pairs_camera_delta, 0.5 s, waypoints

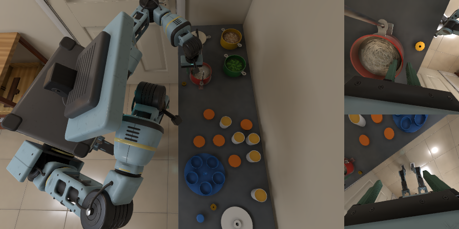R -46 21 689, 6 35 94, -37 88 -30, 110. L 108 -246 1031, 7 34 94, -100 4 6, 25. Base. Camera 943, -6 -35 -94

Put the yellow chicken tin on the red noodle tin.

R: position x=+0 y=+0 z=+0 | L: position x=+13 y=-59 z=-107 rotation rx=+0.2 ry=-0.9 rz=-3.1 grip=+6 | base forward=+0 left=+0 turn_left=+0.0
